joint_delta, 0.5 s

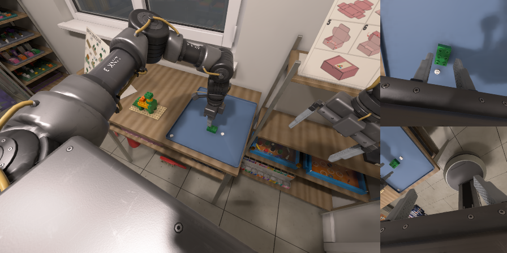R joints 134 22 -130 115 -40 31 -157, 468 -132 286, -5 21 -98, -32 -93 -18, 110. L joints 96 20 -116 86 -67 7 71, 566 187 72, 0 1 -100, 100 7 0, 40. Torso joints 717. Camera 115 37 625, 53 31 -79, 51 -86 0

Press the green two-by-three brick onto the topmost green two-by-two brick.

L474493496482518483487500
